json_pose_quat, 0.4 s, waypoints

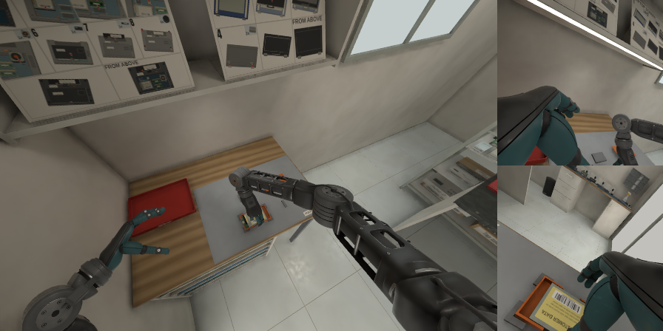R 480 -184 61, -1 -6 -100, -100 0 1, 79, tips 15 -1 125, 24 94 126, 6 92 125, -10 40 66. L 458 136 340, 0 -84 -54, -99 8 -13, 96, tips 15 12 123, 21 -106 124, 4 -106 125, -13 -107 122. Base. Camera 227 -31 833, 55 -25 -80, -42 -91 0
{"right": {"position": [0.480, -0.184, 0.061], "rotation": [0.023, 0.707, -0.706, 0.017], "gripper": 0.079, "thumb": [0.015, -0.001, 0.125], "index": [0.024, 0.094, 0.126], "middle": [0.006, 0.092, 0.125], "ring": [-0.010, 0.040, 0.066]}, "left": {"position": [0.458, 0.136, 0.340], "rotation": [0.311, 0.574, -0.664, 0.363], "gripper": 0.096, "thumb": [0.015, 0.012, 0.123], "index": [0.021, -0.106, 0.124], "middle": [0.004, -0.106, 0.125], "ring": [-0.013, -0.107, 0.122]}, "base": [0.000, 0.000, 0.000]}

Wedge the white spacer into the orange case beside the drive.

{"right": {"gripper": 0.072, "thumb": [0.015, -0.012, 0.123], "index": [0.016, 0.106, 0.124], "middle": [0.006, 0.044, 0.075]}}
